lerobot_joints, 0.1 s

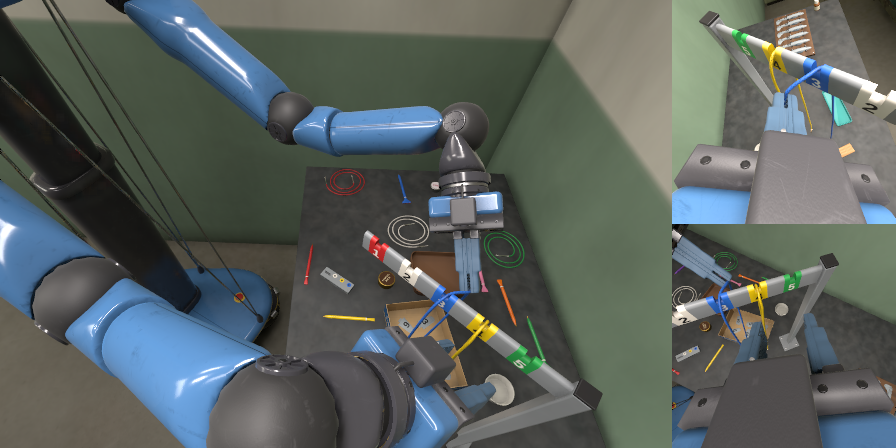R joints 1 62 62 38 -85 -57, 816 -90 542, 51 61 -61, 85 -48 22, 44. L joints 0 56 58 49 -79 -80, 806 56 484, 44 -74 -51, -88 -26 -39, 2. Torso joints 789. Base. Camera 742 -233 913, -28 53 -80, 87 49 3
{"right_j1.pos": 0.9, "right_j2.pos": 61.8, "right_j3.pos": 61.7, "right_j4.pos": 38.1, "right_j5.pos": -85.4, "right_j6.pos": -56.9, "right_grip.pos": 47, "left_j1.pos": 0.4, "left_j2.pos": 56.1, "left_j3.pos": 58.3, "left_j4.pos": 49.1, "left_j5.pos": -79.0, "left_j6.pos": -80.3, "left_grip.pos": 2, "t1.pos": 788.8, "forward.pos": 0.0, "left.pos": 0.0, "turn_left.pos": 0.0}

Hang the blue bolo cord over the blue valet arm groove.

{"right_j1.pos": 0.9, "right_j2.pos": 61.8, "right_j3.pos": 61.8, "right_j4.pos": 38.2, "right_j5.pos": -85.4, "right_j6.pos": -56.9, "right_grip.pos": 47, "left_j1.pos": 0.5, "left_j2.pos": 54.7, "left_j3.pos": 59.1, "left_j4.pos": 49.1, "left_j5.pos": -78.6, "left_j6.pos": -80.7, "left_grip.pos": 0, "t1.pos": 788.8, "forward.pos": 0.1, "left.pos": 0.2, "turn_left.pos": 0.0}
